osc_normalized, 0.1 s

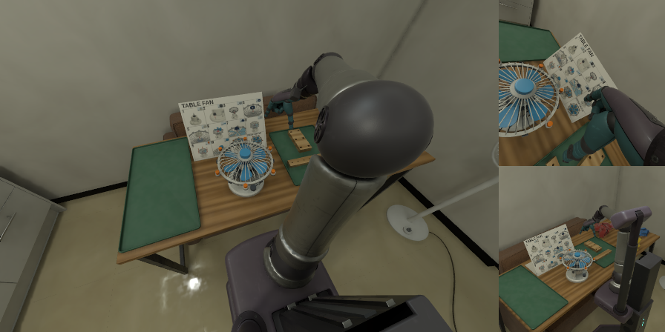R 491 -136 311, 0 0 -100, 85 52 0, 71, tips 16 -12 123, 15 105 124, 6 44 74, -10 40 66, -21 39 59. Base. Camera 13 130 707, 59 -18 -79, -30 -95 0

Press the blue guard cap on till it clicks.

[0.000, 0.000, 0.000, 0.000, 0.000, 0.000, -0.49, 0.000, 0.000, 0.000, 0.000, 0.000, 0.000, 0.000, 0.000, 0.000, 0.000, 0.000, 0.000, 0.000, 0.000, 0.000, 0.000, 0.000, 0.000]
